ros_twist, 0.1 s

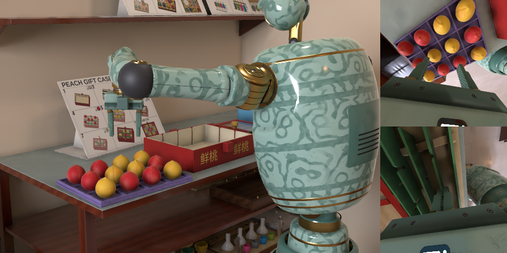R 373 -332 36, 0 0 -100, -100 0 0, 3. L 444 388 159, 1 0 -100, -70 -71 0, 68. Base. Camera -762 1310 523, 69 -69 -22, -70 -71 0

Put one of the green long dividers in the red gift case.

right_twist: {linear: {x: 0.000, y: 0.000, z: 0.085}, angular: {x: 0.00, y: 0.00, z: 0.00}}
right_gripper: {position: 0.000}
left_twist: {linear: {x: 0.000, y: 0.000, z: 0.000}, angular: {x: 0.00, y: 0.00, z: 0.00}}
left_gripper: {position: 0.068}
cmd_vel: {linear: {x: 0.000, y: 0.000}, angular: {z: 0.00}}
